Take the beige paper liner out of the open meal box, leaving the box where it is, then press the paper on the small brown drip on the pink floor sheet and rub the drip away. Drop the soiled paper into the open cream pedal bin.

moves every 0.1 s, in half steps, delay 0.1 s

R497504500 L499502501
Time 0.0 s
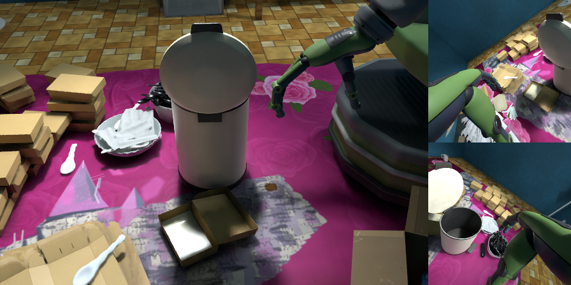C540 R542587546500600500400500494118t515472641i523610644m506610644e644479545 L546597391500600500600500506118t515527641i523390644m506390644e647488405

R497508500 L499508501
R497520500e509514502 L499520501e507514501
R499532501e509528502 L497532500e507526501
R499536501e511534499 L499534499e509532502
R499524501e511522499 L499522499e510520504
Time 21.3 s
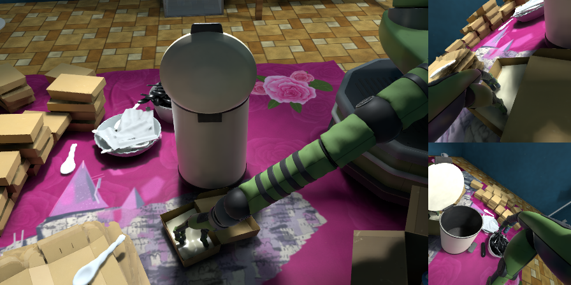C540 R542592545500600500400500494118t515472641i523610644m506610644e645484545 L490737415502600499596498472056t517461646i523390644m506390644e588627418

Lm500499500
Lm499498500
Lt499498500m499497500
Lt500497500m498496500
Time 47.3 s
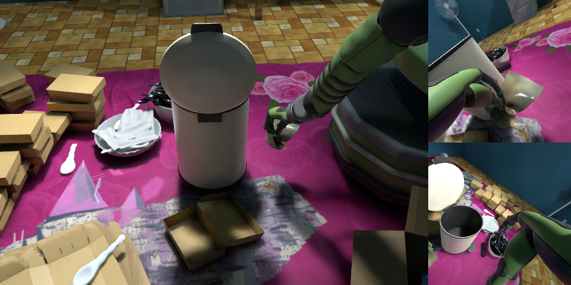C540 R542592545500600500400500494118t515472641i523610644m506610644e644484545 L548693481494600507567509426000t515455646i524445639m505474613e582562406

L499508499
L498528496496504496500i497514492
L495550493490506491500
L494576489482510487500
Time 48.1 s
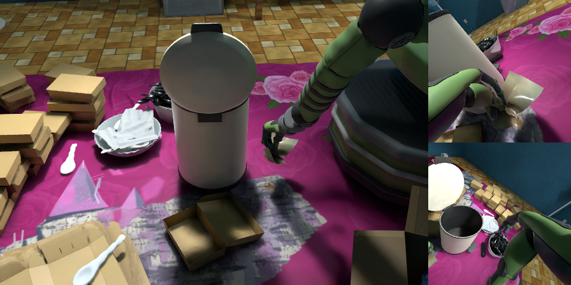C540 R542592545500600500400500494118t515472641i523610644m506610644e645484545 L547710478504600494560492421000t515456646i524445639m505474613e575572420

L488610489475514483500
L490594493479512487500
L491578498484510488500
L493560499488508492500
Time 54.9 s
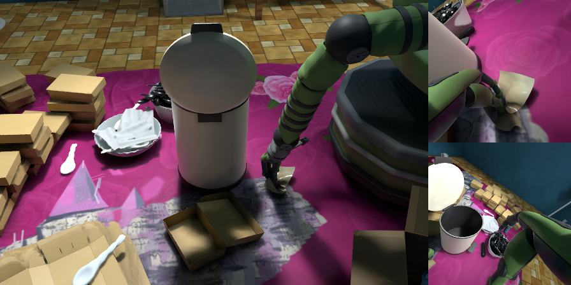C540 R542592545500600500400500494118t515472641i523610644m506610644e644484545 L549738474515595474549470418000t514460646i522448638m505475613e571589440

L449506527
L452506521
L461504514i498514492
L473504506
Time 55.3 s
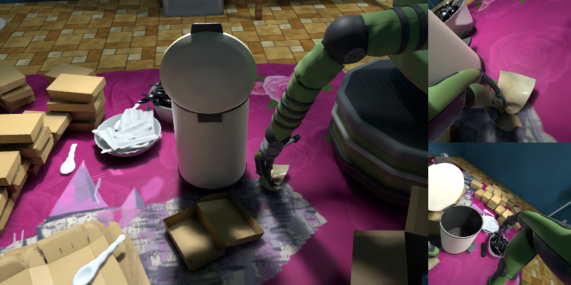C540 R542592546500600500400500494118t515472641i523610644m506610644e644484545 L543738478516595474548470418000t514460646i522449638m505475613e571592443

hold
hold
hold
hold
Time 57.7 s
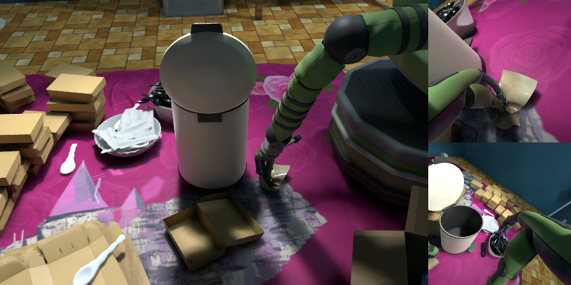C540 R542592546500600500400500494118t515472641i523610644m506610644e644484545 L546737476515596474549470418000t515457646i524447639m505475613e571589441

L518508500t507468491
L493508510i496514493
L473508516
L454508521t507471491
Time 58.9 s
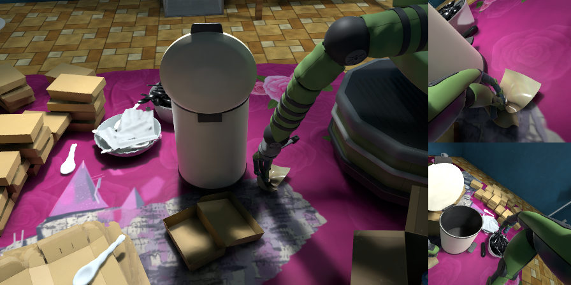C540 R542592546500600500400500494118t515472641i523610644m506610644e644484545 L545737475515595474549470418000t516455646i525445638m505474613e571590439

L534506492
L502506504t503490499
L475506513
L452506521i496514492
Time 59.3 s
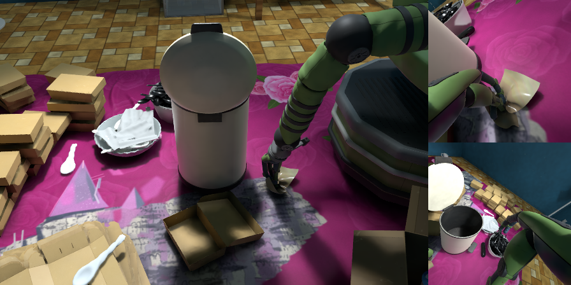C540 R542592545500600500400500494118t515472641i523610644m506610644e645484545 L550737473515595474549470418000t516457646i524446638m505474613e571589439

L435506522t505479496i496514492
L440506516t506470493
L454506507t507468492
L476504494t506467491
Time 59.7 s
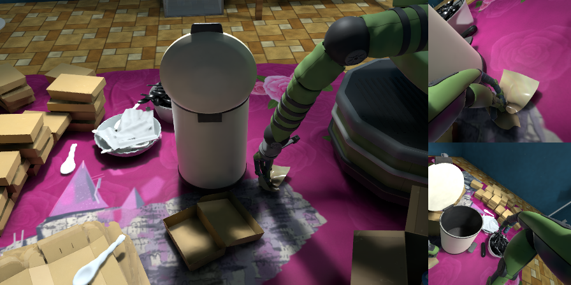C540 R542592545500600500400500494118t515472641i523610644m506610644e644484545 L541737476516595474548470418000t516456646i524446638m505474613e572592442

L506504484t506468491i496514493
L533504476
L551506470i497514493
L557506476t506476492
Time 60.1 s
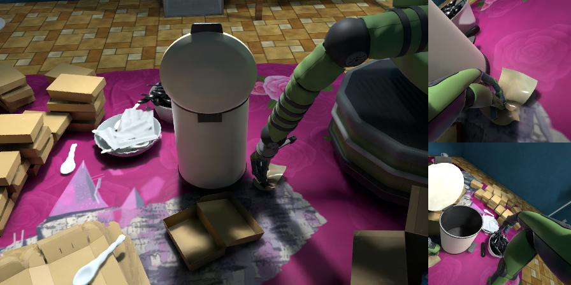C540 R542592546500600500400500494118t515472641i523610644m506610644e644484545 L543737474515595474549470418000t516451646i524443638m505474613e572590439

L547508486i497515493
L525508499t506476492i496514493
L496506510t506476492
L471506520
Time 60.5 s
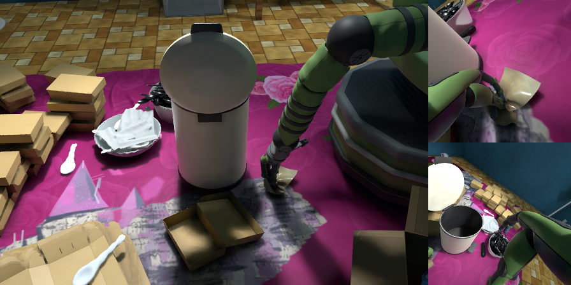C540 R542592545500600500400500494118t515472641i523610644m506610644e644484545 L549737472515596474549470418000t516452646i524442637m505474613e572589438

L449506527t504488497
L440506525t504491499
L446504519t503492499i498514493
L468504506t504492499i498514493
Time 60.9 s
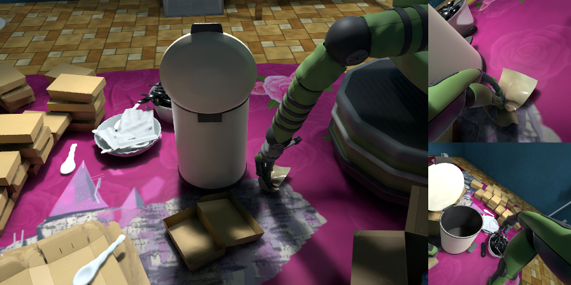C540 R542592545500600500400500494118t515472641i523610644m506610644e645484545 L543737476516595474548470418000t516456646i523444637m505474613e572591441

L490506496t503487498i497514493
L520504486t503483497i497514492
L543506479t503485497
L555506477t503489498
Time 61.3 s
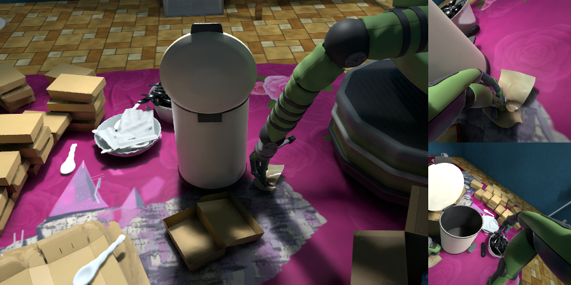C540 R542592546500600500400500494118t515472641i523610644m506610644e644484545 L541737475515595474549470418000t516456646i524446635m505475613e572591440

L556506483t502490498
L541506493
L519506503i496513492
L489506515i496513492
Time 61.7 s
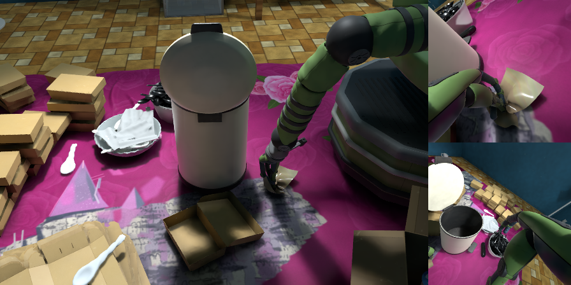C540 R542592546500600500400500494118t515472641i523610644m506610644e644484545 L549737473515596474549470418000t516457646i524448634m505475613e571589438

L469506523i496513492
L467506519i497513492
L475506513
hold
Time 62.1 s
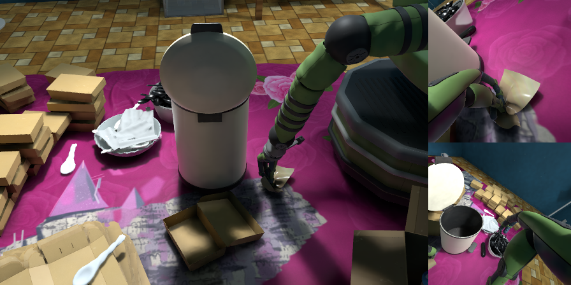C540 R542592545500600500400500494118t515472641i523610644m506610644e645484545 L546737475515595474548470418000t515460646i523450633m505475613e571590441

Li497513491
hold
hold
L499494501501498501500
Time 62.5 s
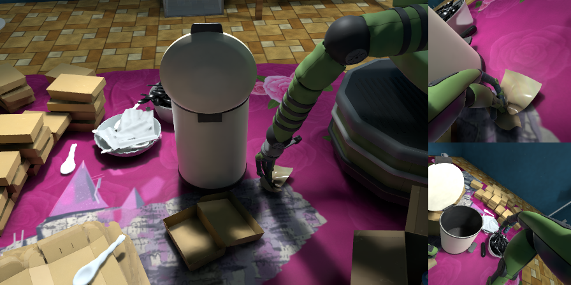C540 R542592546500600500400500494118t515472641i523610644m506610644e644484545 L545737475515595474549470418000t516460646i524451632m505475613e571590441

L500478503504496504500
L501454501509494505500
L503434503512494508500
L503414503516492512500
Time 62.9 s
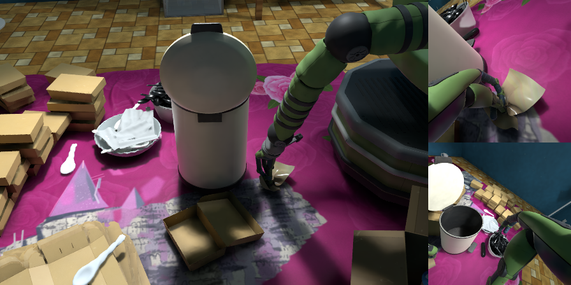C540 R542592546500600500400500494118t515472641i523610644m506610644e644484545 L545733476514596477551473418000t516459646i524451632m505475613e571584437

L505400507519488515500
L507388507524486516500
L511380512525484517500
L511382512525484517500
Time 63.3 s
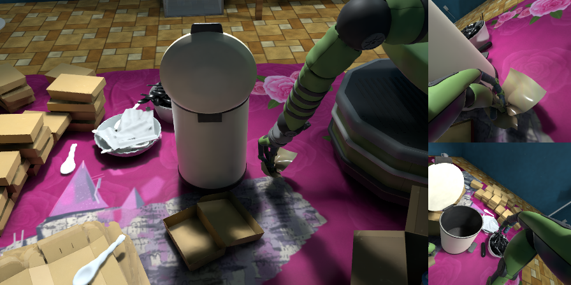C540 R542592546500600500400500494118t515472641i523610644m506610644e644484545 L546715478506599489558487420000t516459646i524451632m505475613e574570424

L511390515525486517500
L511406512522488514500
L509422511518490513500
L506448508513492509500
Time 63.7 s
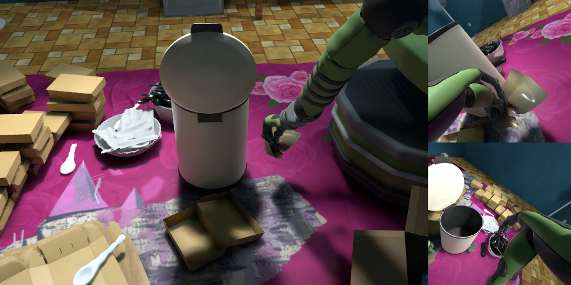C540 R542592545500600500400500494118t515472641i523610644m506610644e644484545 L547696481497600503565504424000t515459646i525451632m505475613e580560412

L502474504
hold
hold
L500504500
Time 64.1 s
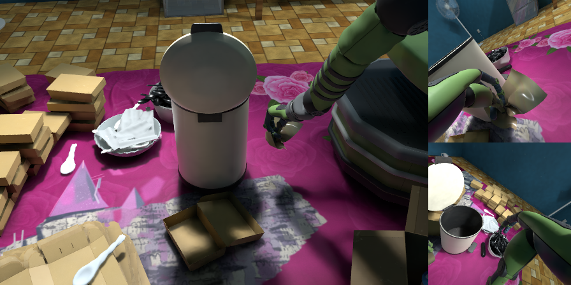C540 R542592545500600500400500494118t515472641i523610644m506610644e644484545 L547691482493600507567510426000t515459646i525451632m505475613e581559409

hold
hold
L502482507499496501500
L502456515496492504500
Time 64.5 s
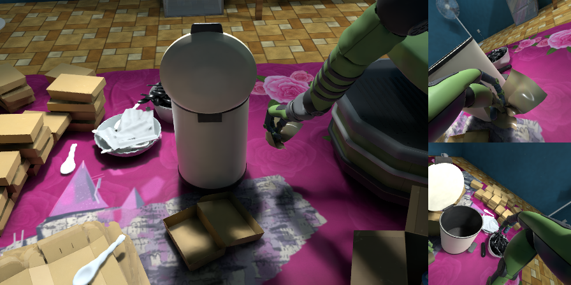C540 R542592545500600500400500494118t515472641i523610644m506610644e644484545 L547691482494600507567510426000t515459646i525451632m505475613e581558409

L504426525493490507500e506410553
L504410528491488508500e513392563
L505394531491486510500e524378572
L506382532489484512500e537368579
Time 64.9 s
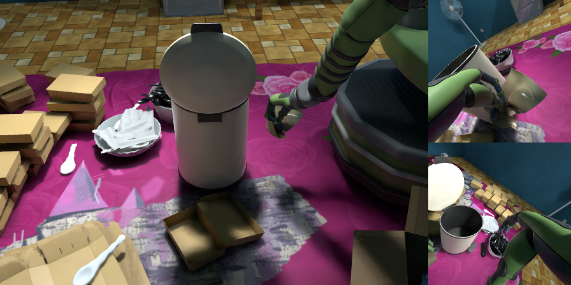C540 R542592546500600500400500494118t515472641i523610644m506610644e644484545 L548679485489599503571510430000t515459646i525451632m505475613e583542419

L504372528491484516500
L498372523491488519500
L471384512493492520500
L441402503492496517500
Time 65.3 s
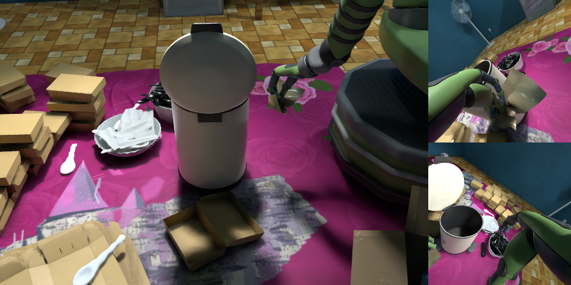C540 R542592546500600500400500494118t515472641i523610644m506610644e644484545 L548657489480598497575514436000t515459646i525451632m505475613e592522429

L407424502492494509500
L384442506490492502500
L370456513490488493500
L366464517490486491500
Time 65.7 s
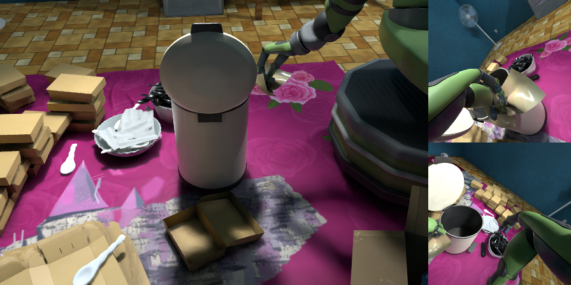C540 R542592546500600500400500494118t515472641i523610644m506610644e645484545 L532644490475596491577515438000t515459646i525451632m505475613e596515437

L365468519491484489500
L365472519490484491500
L366492517490484491500
L374518518490486491500
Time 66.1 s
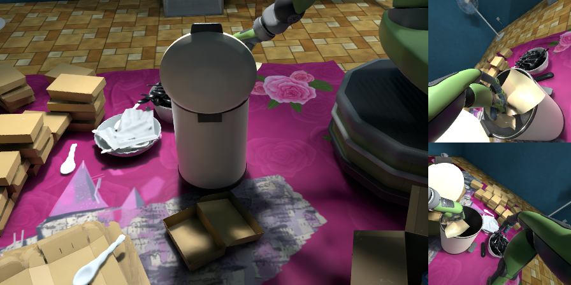C540 R542592546500600500400500494118t515472641i523610644m506610644e645484545 L510638492482597484583506445000t515458646i525451632m505475613e595516461

L400558515491490492500
L433592509
L466610502496496499500
L487610496
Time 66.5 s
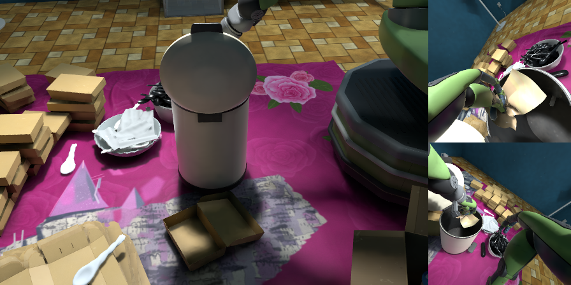C540 R542592546500600500400500494118t515472641i523610644m506610644e645484545 L494647495488597479586499449000t515458646i525451632m505475613e588531477

L499592499
L500574497
L500546500
hold
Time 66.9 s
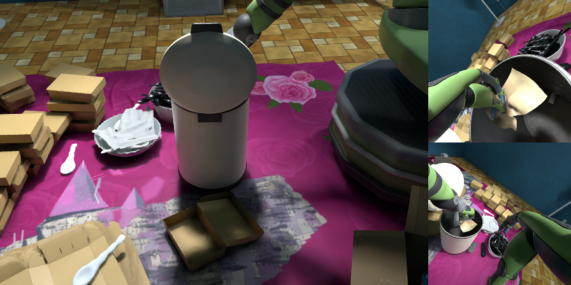C540 R542592546500600500400500494118t515472641i523610644m506610644e645484545 L494662495488597478587499450000t515458646i525451632m505475613e583540475

hold
hold
L499504499t500510500i497505502m500493510
Lt499519500i501485506m500490511
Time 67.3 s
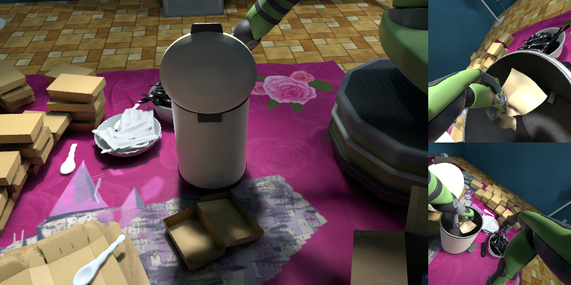C540 R542592546500600500400500494118t515472641i523610644m506610644e645484545 L494663495488597478587500450000t515458646i525451632m505475613e583540475

Li500485506m500489511
Li499484506m500488511
Li498483504m500488510
Li498483503m500487510
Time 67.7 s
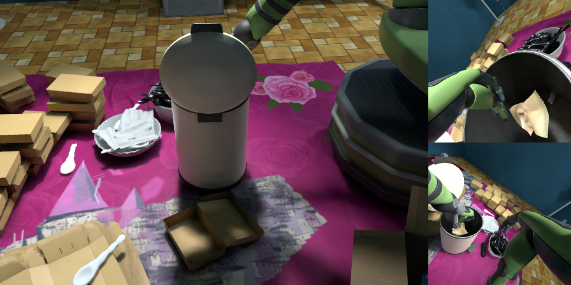C540 R542592546500600500400500494118t515472641i523610644m506610644e645484545 L494663495488597478587500450012t515475646i523435640m505462628e583540475

Li499483503m501486509
Li500483501m501485508
Li501483500m500485507
Li501486500m500484506
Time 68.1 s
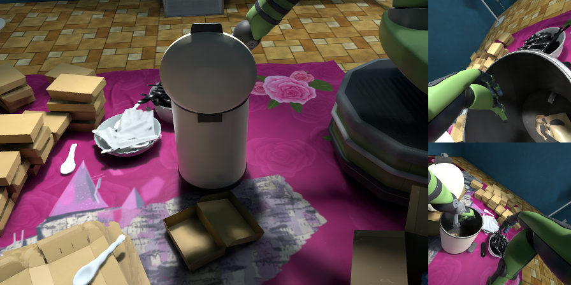C540 R542592546500600500400500494118t515472641i523610644m506610644e645484545 L494663495488597478587500450033t514476646i522412643m506443640e583540475

Li501491501m500484505
Lm500485503
Lm500486501
L500500500t501516500i500525500m501500499
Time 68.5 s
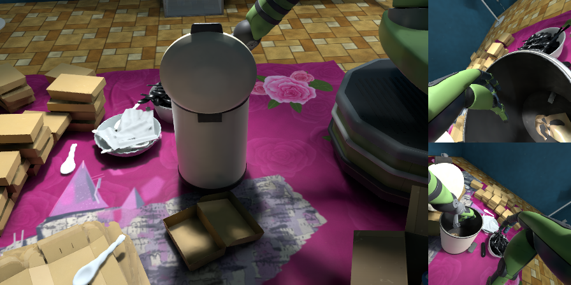C540 R542592546500600500400500494118t515472641i523610644m506610644e645484545 L494663495488597478587500450049t514476646i523400644m506424645e583540475

L500480500t501522499i500520500m501498499
L499456499t501524497i500509499m500494498
L497428500t500520496i500490499m500486499
L500410500t500517499i500484499m500484499
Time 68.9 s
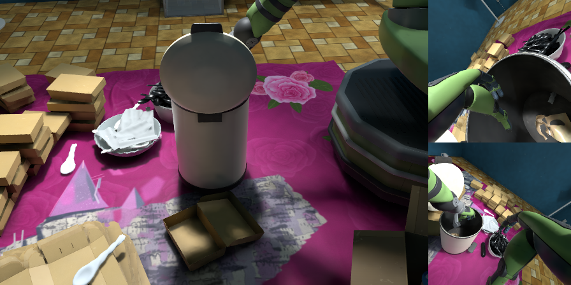C540 R542592546500600500400500494118t515472641i523610644m506610644e645484545 L494658494487597478587500450066t515499645i523417644m506417644e585536475

L508394500t500515499i500487500m500487500
L520382499t501503501
L540382498t500504499
L558388495t499505498
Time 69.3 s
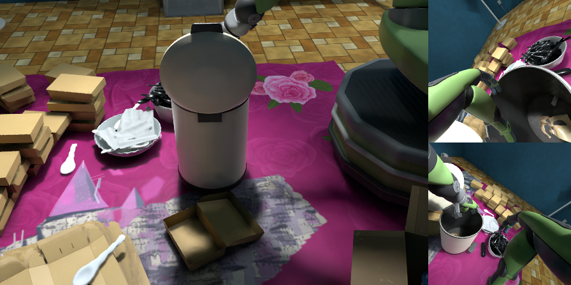C540 R542592546500600500400500494118t515472641i523610644m506610644e645484545 L496640494487597478586500450095t516513644i524402644m506402644e594522478

L579404493t499505499
L590418492t499504498
L593436492t500501498
L586450494
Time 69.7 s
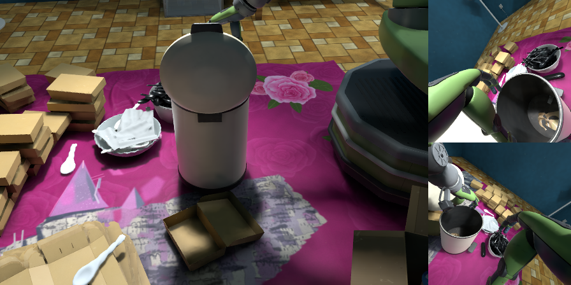C540 R542592546500600500400500494118t515472641i523610644m506610644e644484545 L509623493487597478586500450100t515517643i524402644m506402644e608507476

L572464492
L556474494
L535486494
L517494499
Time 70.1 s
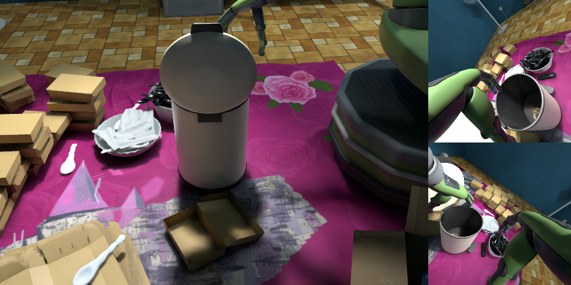C540 R542592546500600500400500494118t515472641i523610644m506610644e644484545 L521616492487597478586500450099t515517643i524402644m506402644e618499474

hold
hold
hold
hold
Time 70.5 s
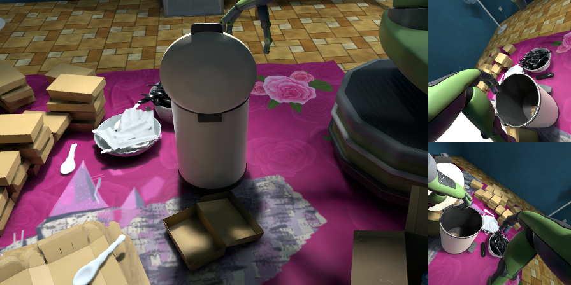C540 R542592546500600500400500494118t515472641i523610644m506610644e644484545 L522615492488597478587500450099t515517643i524402644m506402644e618499475

hold
hold
hold
hold
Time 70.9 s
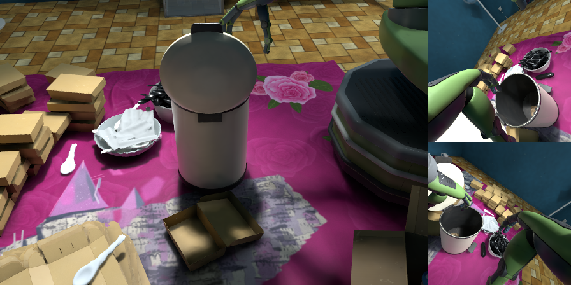C540 R542592546500600500400500494118t515472641i523610644m506610644e644484545 L522615492488597478587500450099t515517643i524402644m506402644e618499475

hold
hold
hold
hold
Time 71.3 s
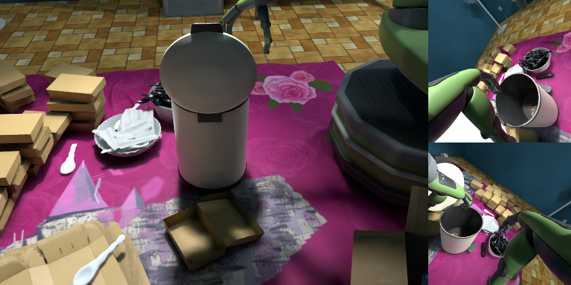C540 R542592546500600500400500494118t515472641i523610644m506610644e644484545 L522616492488597478587500450099t515517643i524402644m506402644e618499475

hold
hold
hold
hold
